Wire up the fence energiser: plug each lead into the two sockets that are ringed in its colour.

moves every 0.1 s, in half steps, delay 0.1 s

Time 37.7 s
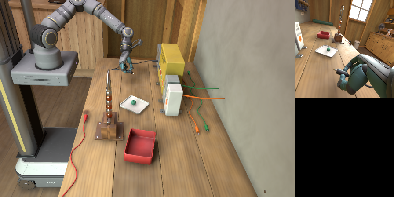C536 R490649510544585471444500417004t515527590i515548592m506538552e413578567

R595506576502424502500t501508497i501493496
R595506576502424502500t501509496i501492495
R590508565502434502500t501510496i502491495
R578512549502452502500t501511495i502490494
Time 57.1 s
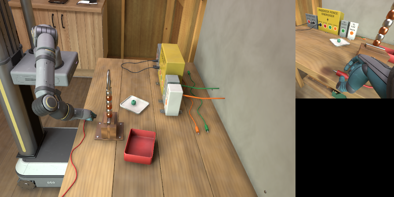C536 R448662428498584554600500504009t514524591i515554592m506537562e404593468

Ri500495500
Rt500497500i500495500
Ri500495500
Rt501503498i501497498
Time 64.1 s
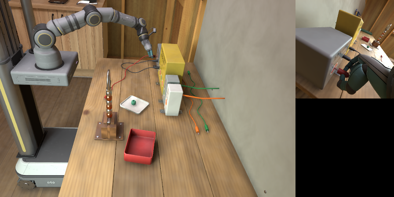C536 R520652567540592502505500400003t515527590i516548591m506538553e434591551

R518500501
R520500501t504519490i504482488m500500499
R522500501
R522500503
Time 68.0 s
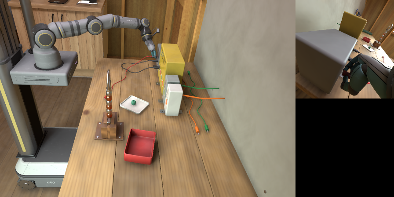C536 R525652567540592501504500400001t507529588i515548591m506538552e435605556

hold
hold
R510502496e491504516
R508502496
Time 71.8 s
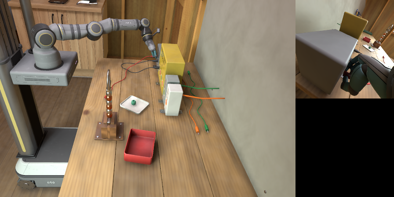C536 R526652567540592502504500400001t507529588i515547591m506538552e436613555

hold
R512502494t510518490i505481487e487464522
R506502494t510516492i504483489
R500502492t509514494i503485491
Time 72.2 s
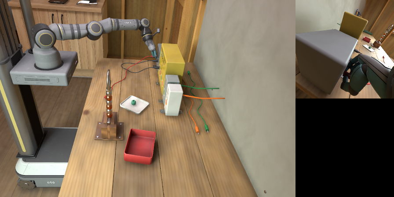C536 R526652567540592502504500400001t507529588i515547591m506538552e436613555

R494502492t509513495i503486492
Rt508512495i503487493
R498502494t507512495i502488493
Rt506512495i502489494
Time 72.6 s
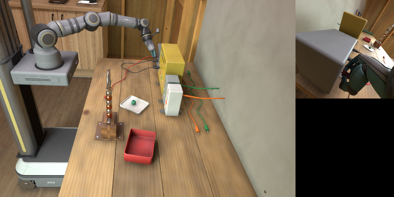C536 R525652567541591502505500400002t510527590i516547591m506538552e431602562

hold
Rt505511495
Ri501490494
Rt502506498i500494497
R500502494t499500500i501500500
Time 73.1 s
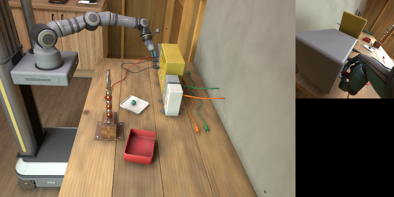C536 R525652567540591502505500400003t510527590i516547591m506538552e430602562

R498502494t500499500i501501500
R496500496t501498500i501501500
Rt501498500i500502500
Rt500497500i500503500
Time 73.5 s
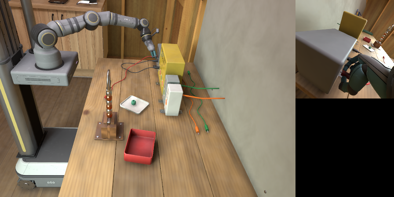C536 R525652567540592502505500400005t510525590i517548592m506538552e430601562

Rt501494501i499508500m500499504
Rt502494501i498507500m500498506
Rt503497500m500499507
Rt503502500m500500505
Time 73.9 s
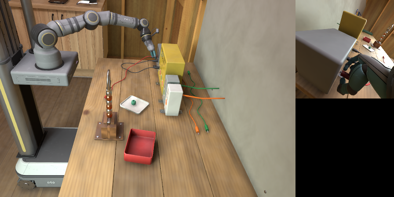C536 R525652566540592502505500400013t511520591i516555592m506537556e430601562

R498496498t502502500i499502500m500500504
R492482496
R480464495500498500500m499500503
R452444494500490502500
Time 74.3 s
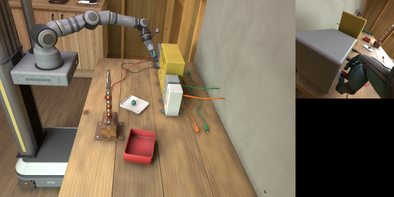C536 R524651566540592502505500400014t514521591i515558592m506536561e429600563

R426432493500480506500
R432434491498460512500
R456440492497444518500
R484448493493430522500
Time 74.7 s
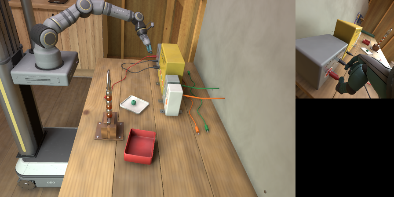C536 R516642566538592506515500401014t514521591i514558592m505536563e418583566

R498450496491424522500
R504450496489422520500
R504450496487422518500
R506450498485422517500
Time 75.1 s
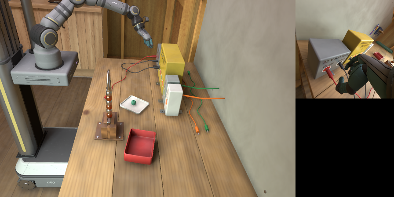C536 R513634566523596514552500415014t514521591i514558592m505536563e413571560

R504450500483422515500
R504450500481422513500
R504450500482420511500
R504450500480420509500
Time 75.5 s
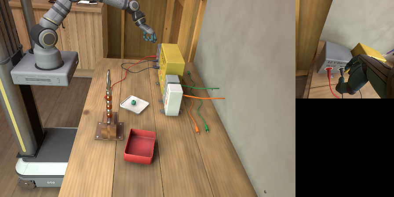C536 R513626566508599512583500444014t514521591i514558592m505536563e412565552

R504450502480420507500
R506454504480422505500
R506462506478422501500
R506486506478420499500
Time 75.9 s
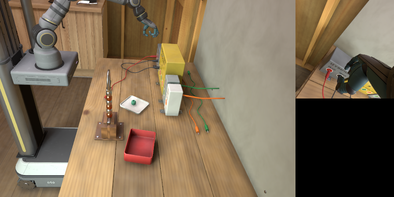C536 R514619566500600503599500484014t514521591i514558592m505536563e413561544

R506510506478420497500
R504532504478420495500
R502542504480422493500
R500546502480422489500
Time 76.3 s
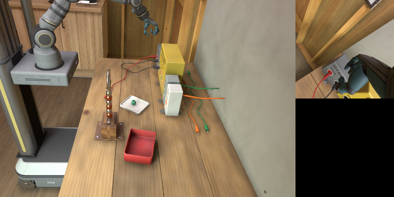C536 R515618567502600490596500527014t514521591i514558592m505536563e415561539

R498548500482420487500
R498548500485420485500
R498548498485420485500
R498548498487422483500
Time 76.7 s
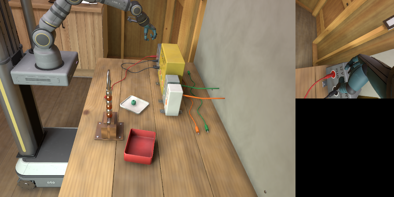C536 R515626568514598483576500565014t514521591i514558592m505536563e418562532

R496548498489420482500
R496548498491420480500
R498548498495420478500
R502550496497422478500
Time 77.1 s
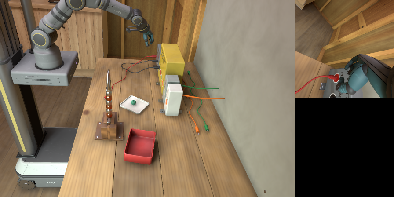C536 R515634568530594486541501591014t514521591i514558592m505536563e423565523

R508550496499426478500
R522546497499444484500
R532540499500466490500
R528526499
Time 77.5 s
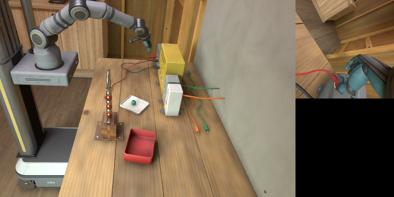C536 R516642568544590499502500600014t514521591i514558592m505536563e429574513

R518514501
hold
hold
hold
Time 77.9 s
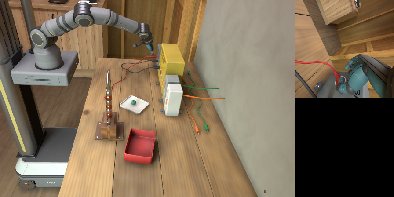C536 R520645568545589502496500600014t514521591i514558592m505536563e433580513

R500500498
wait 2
R504510500500498500500
R508520500
R510528500
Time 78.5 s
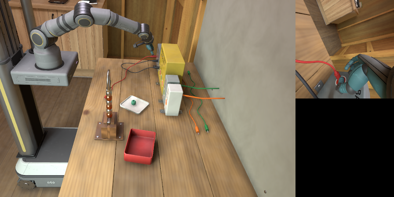C536 R520646568545589502495500600014t514521591i514558592m505536563e433580513

R512528498t501503500i500497500
R510524498t501505500i501495500
R510518498
Ri500495500
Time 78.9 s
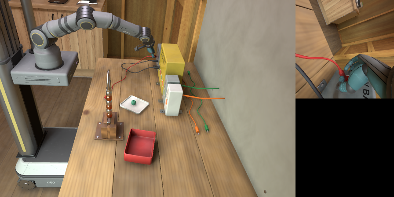C536 R522650568545589502495500600009t515524591i515555592m505536563e435583514

Rt500502500i500495500
R500502500i500495500
Rt500497500i501495500
R500500500i501494500
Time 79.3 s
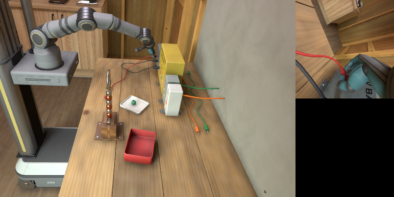C536 R523651568545589502495500600005t515526591i515550592m505536563e436585514

Rt500503498i500497498m500500499
R504498498t501511495i502491494m500500498
R508498498t502519490i503485488m501500497
R512496498t503522487i505481484
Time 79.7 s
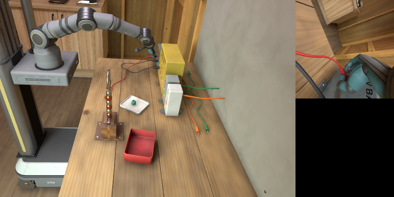C536 R523651568545589502495500600003t515526590i516548591m505536561e436585514

R516496501t502521488i503481485m500500497
R520494499t502522488i504479484m500500497
R522494497
R526494495m500500497
